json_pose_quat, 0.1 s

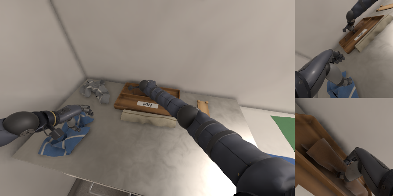R 768 -91 894, 18 -24 -96, 97 -14 22, 24, tips 19 14 126, 16 54 126, 4 52 128, -13 49 121, -28 49 109. L 457 260 1013, 15 -9 -98, -85 49 -18, 69, tips 15 -5 125, 21 -89 126, 4 -89 125, -13 -89 122, -27 -90 109. Base. Head -6 46. Camera 131 -8 1481, 69 -7 -72, -10 -100 0
{"right": {"position": [0.768, -0.091, 0.894], "rotation": [0.149, 0.756, 0.637, -0.008], "gripper": 0.024, "thumb": [0.019, 0.014, 0.126], "index": [0.016, 0.054, 0.126], "middle": [0.004, 0.052, 0.128], "ring": [-0.013, 0.049, 0.121], "little": [-0.028, 0.049, 0.109]}, "left": {"position": [0.457, 0.260, 1.013], "rotation": [0.045, -0.497, 0.863, -0.076], "gripper": 0.069, "thumb": [0.015, -0.005, 0.125], "index": [0.021, -0.089, 0.126], "middle": [0.004, -0.089, 0.125], "ring": [-0.013, -0.089, 0.122], "little": [-0.027, -0.090, 0.109]}, "base": [0.000, 0.000, 0.000], "head": [-0.099, 0.801]}

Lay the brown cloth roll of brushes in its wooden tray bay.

{"right": {"position": [0.770, -0.092, 0.893], "rotation": [0.143, 0.757, 0.637, -0.013], "gripper": 0.009, "thumb": [0.017, 0.050, 0.118], "index": [0.019, 0.035, 0.120], "middle": [0.005, 0.041, 0.122], "ring": [-0.012, 0.048, 0.121]}, "left": {"index": [0.021, -0.089, 0.125], "little": [-0.027, -0.091, 0.109]}, "head": [-0.100, 0.803]}
